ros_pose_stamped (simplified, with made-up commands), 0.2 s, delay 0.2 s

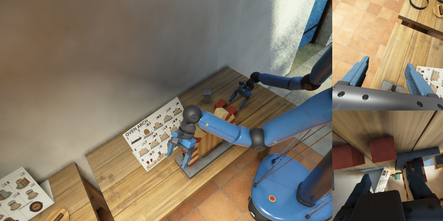R 517 -121 91, 33 75 -57, -92 40 0, 78. L 563 547 388, 12 55 -83, 98 -21 0, 78. Base. Camera 265 864 1194, 45 -50 -74, -84 -52 -16
right_pose: {position: {x: 0.5174, y: -0.1212, z: 0.0908}, orientation: {x: -0.487, y: 0.741, z: 0.253, w: 0.387}}
right_gripper: {position: 0.0783}
left_pose: {position: {x: 0.5626, y: 0.5469, z: 0.3884}, orientation: {x: -0.744, y: -0.600, z: -0.228, w: 0.186}}
left_gripper: {position: 0.0783}
base: {forward: 0.0000, left: 0.0000, turn_left: 0.000}

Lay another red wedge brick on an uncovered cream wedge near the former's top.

right_pose: {position: {x: 0.5182, y: -0.1196, z: 0.0846}, orientation: {x: -0.487, y: 0.741, z: 0.253, w: 0.387}}
left_pose: {position: {x: 0.5618, y: 0.5469, z: 0.3888}, orientation: {x: -0.744, y: -0.600, z: -0.228, w: 0.186}}
base: {forward: 0.0001, left: 0.0000, turn_left: 0.000}
